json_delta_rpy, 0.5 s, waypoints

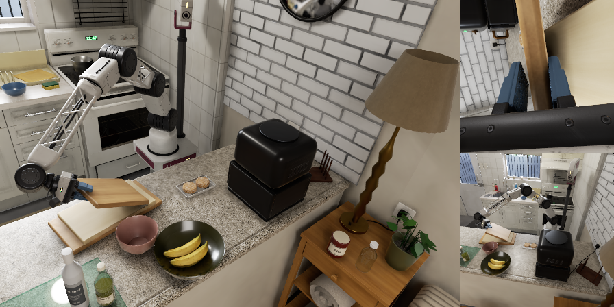R 659 -694 161, 44 81 -40, 8 -47 -88, 27. Camera 1626 -941 987, -59 59 -55, 64 76 12

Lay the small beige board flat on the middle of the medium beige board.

{"arm": {"position": {"x": -0.1, "y": -0.2, "z": 0.0}, "rotation": {"roll": -0.3, "pitch": -0.1, "yaw": 0.0}, "grip": 0.68}}
